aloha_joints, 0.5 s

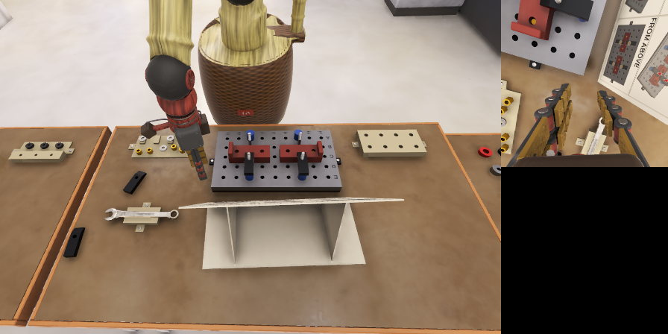R joints 12 12 37 94 0 37 -121, 546 -103 143, 0 0 -100, 94 33 0, 38. Torso joints 322. Base. Camera 958 61 709, -59 -4 -81, -2 100 -4
[0.201, 0.208, 0.642, 1.649, 0.006, 0.643, -2.113, 0.29, 0.322, 0.000, 0.000, 0.000]

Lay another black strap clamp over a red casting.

[0.395, 0.402, 0.560, 1.418, -0.011, 0.756, -1.707, 0.29, 0.322, 0.000, 0.000, 0.000]
